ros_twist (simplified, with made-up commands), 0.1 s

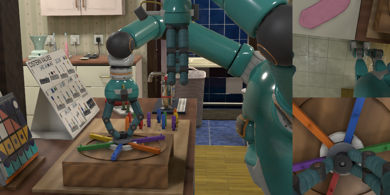R 489 15 118, 0 0 -100, 97 24 0, 18, tips 0 -18 145, 12 17 146, -12 18 146. L 345 296 324, 0 0 -100, 0 -100 0, 126, tips 0 75 145, 12 -74 147, -12 -74 147. Base. Camera 353 1223 466, 6 -98 -20, -100 -6 -2

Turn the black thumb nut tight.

right_twist: {linear: {x: 0.000, y: 0.000, z: 0.000}, angular: {x: -0.05, y: 0.00, z: -2.06}}
right_gripper: {position: 0.003}
right_thumb: {thumb_x: 0.000, thumb_y: 0.000, thumb_z: 0.000}
right_index: {index_x: 0.000, index_y: 0.000, index_z: 0.000}
right_middle: {middle_x: 0.000, middle_y: 0.000, middle_z: 0.000}
left_twist: {linear: {x: 0.000, y: 0.000, z: 0.000}, angular: {x: 0.00, y: 0.00, z: 0.00}}
left_gripper: {position: 0.126}
left_thumb: {thumb_x: 0.000, thumb_y: 0.000, thumb_z: 0.000}
left_index: {index_x: 0.000, index_y: 0.000, index_z: 0.000}
left_middle: {middle_x: 0.000, middle_y: 0.000, middle_z: 0.000}
cmd_vel: {linear: {x: 0.000, y: 0.000}, angular: {z: 0.00}}
